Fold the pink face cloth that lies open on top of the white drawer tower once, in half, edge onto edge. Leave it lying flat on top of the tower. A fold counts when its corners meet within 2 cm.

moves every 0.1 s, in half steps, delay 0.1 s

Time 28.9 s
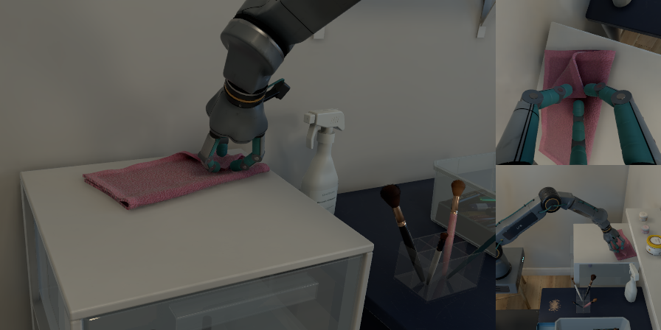C521 R499574462485586549525551418022t500481647i516509647m484510647e557481383

R495496526
R495496524
R497498517
hold
R501496504
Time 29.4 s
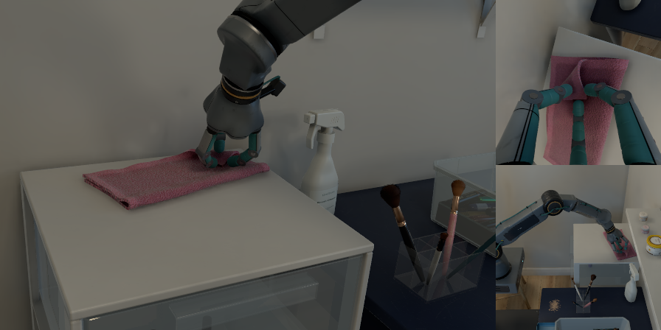C521 R498574466485586549525551418022t500481647i516509647m484510647e557484386

hold
hold
hold
R500498510
R497498525
R496498538502500500500
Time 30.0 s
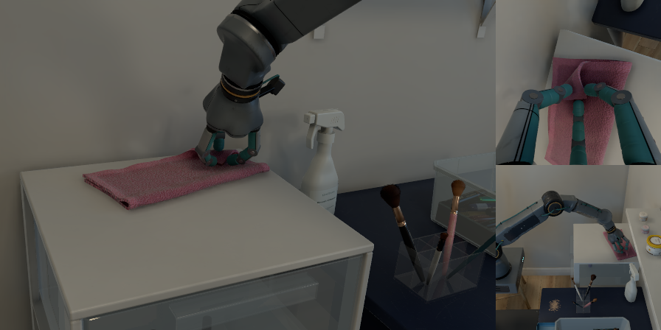C521 R497574468485586549525551418022t500481647i516509647m484510647e556485386

R495496544504500501500
R496494548507500503500
R496494550507500503500
R496492548507500503500
R496492546
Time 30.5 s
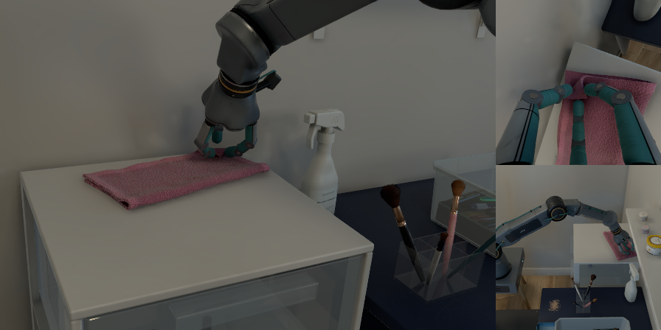C521 R496573478484584552525554420022t500481647i516509647m484510647e556493391

R494490540504500501500
R495486536
R497476525
R501462512
R504448491498500500500
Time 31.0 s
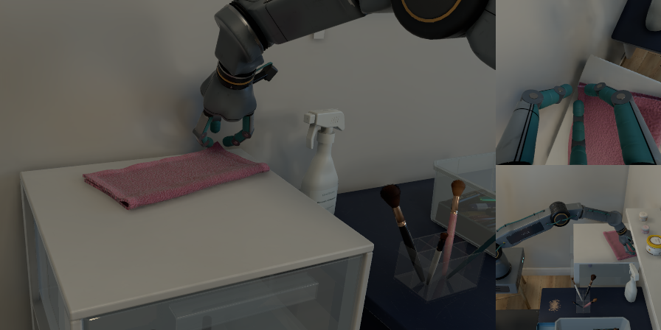C521 R495570485484583553524556421022t500481647i516509647m484510647e556498394

R507442474
R506454472
hold
hold
R502494498
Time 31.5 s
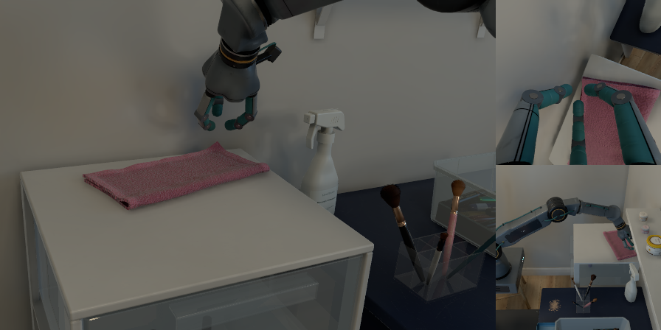C521 R495563481484584552524555420022t500481647i516509647m484510647e557492391

hold
hold
R513484485496498499500t500488500i510506500m490506500
R524470470491498498500t500477500i520512500m479512500
R538456447489498496500t500479500i519511500
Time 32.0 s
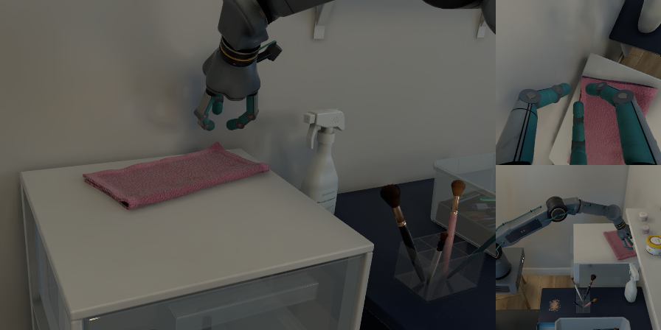C521 R497561479484585551525553419043t500469647i525514647m475515647e558489390

R544450429487498495500
R547448414487498495500
R545450404487498495500
R542456399487498495500
R537460396487496495500
